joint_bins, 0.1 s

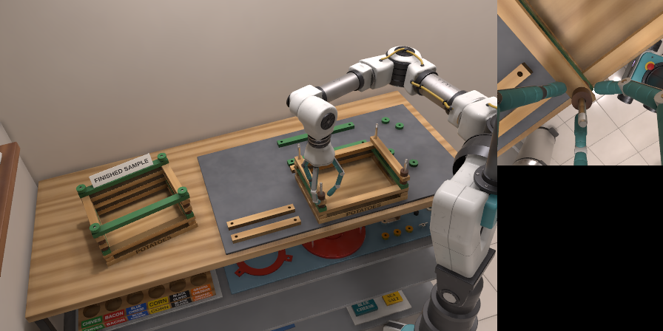R joints 96 28 -87 106 -87 94 89, 437 -3 123, -1 -1 -100, -98 18 1, 38, tips 0 -25 199, 22 13 199, -22 13 199. Torso joints 312. Base. Camera -151 800 1144, 55 -50 -66, -74 -67 -11

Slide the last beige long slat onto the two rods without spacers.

130 128 130 128 131 130 128 56 128 128 128 128 128 128 128 128 128 128 128 128 128
